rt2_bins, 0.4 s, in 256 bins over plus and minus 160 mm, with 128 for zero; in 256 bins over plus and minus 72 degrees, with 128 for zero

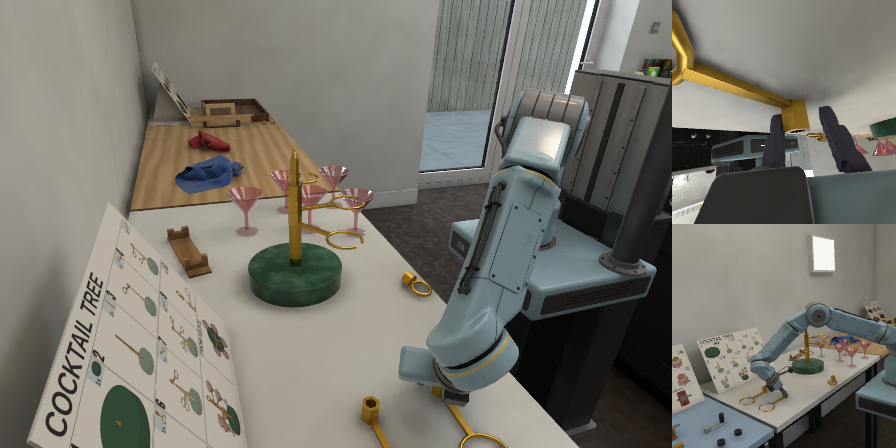R 462 346 22, -27 -47 -84, 87 -50 0, 36. Camera 797 760 524, -30 -85 -43, -95 31 3

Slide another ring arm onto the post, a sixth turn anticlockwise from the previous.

0 128 128 128 128 128 128 255
